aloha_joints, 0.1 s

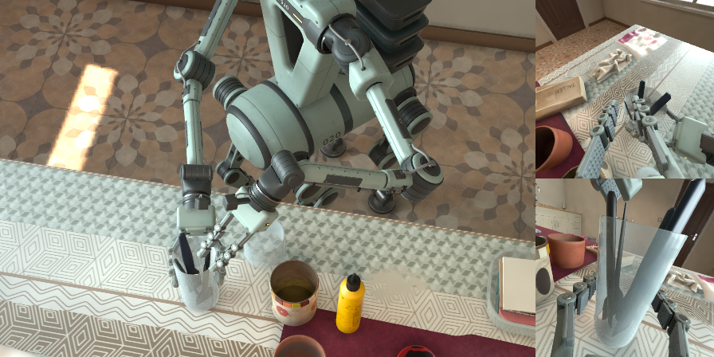R joints 61 -23 -62 50 -147 20 11, 656 435 92, 52 84 -18, 85 -53 0, 83. L joints 66 77 -36 100 -105 74 27, 630 470 224, 75 -1 -67, 10 -99 13, 26. Torso joints 238. Camera 978 1237 1781, -29 -46 -84, -83 56 -2
[1.146, 1.350, -0.630, 1.743, -1.831, 1.299, 0.473, 0.23, 1.072, -0.399, -1.076, 0.879, -2.573, 0.353, 0.196, 0.72, 0.238]

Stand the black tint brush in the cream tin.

[1.127, 1.330, -0.643, 1.727, -1.856, 1.268, 0.473, 0.23, 1.071, -0.400, -1.075, 0.879, -2.574, 0.351, 0.197, 0.64, 0.238]
